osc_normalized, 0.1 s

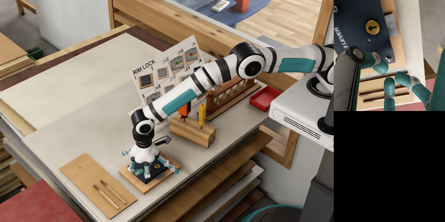R 410 619 81, 0 -1 -100, -34 94 0, 17, tips 0 -16 133, 112 -37 130, 10 13 133, -10 13 133, -113 -37 129. Base. Camera -427 1341 1303, 54 -54 -64, -71 -71 0

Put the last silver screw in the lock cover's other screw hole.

[-0.003, 0.002, -0.020, 0.000, 0.001, 0.205, 0.79, 0.000, 0.000, 0.000, 0.000, 0.000, 0.000, 0.000, 0.000, 0.000, 0.000, 0.000, 0.000, 0.000, 0.000, 0.000, 0.000, 0.000, 0.000]
